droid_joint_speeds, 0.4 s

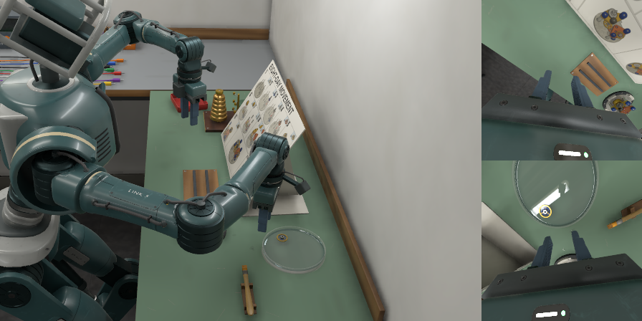R joints 87 37 -87 91 -91 91 80, 500 -164 74, -1 1 -100, -42 -91 0, 39. L joints 104 62 -91 124 102 -95 -93, 362 235 147, 0 0 -100, 41 -91 0, 40. Torso joints 330. Base. Camera 201 -1179 935, 18 82 -55, 98 -19 5

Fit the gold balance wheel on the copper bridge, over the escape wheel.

[-0.05, -0.16, 0.00, -0.39, -0.05, -0.04, 0.91, 0.65, 0.00, 0.00, 0.00, 0.00, 0.00, 0.00, 0.00, 0.64, 0.000, 0.000, 0.000, 0.000]
